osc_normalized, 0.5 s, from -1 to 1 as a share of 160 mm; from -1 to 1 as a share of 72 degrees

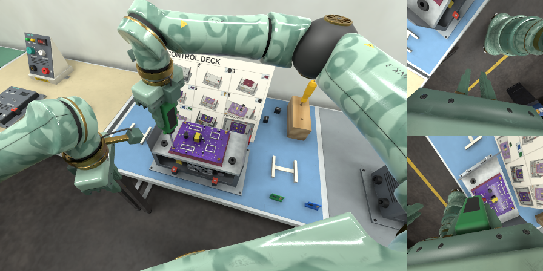R 450 -4 289, 1 1 -100, 67 -74 0, 42. L 331 143 223, -2 1 -100, -100 1 2, 22. Base. Camera 111 -18 646, 58 -14 -80, -24 -97 0

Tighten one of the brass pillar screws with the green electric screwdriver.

[0.005, 0.001, 0.020, -0.003, -0.005, -0.001, 0.43, 0.000, 0.000, 0.000, 0.000, 0.000, 0.000, 0.61, 0.000, 0.000, 0.000]
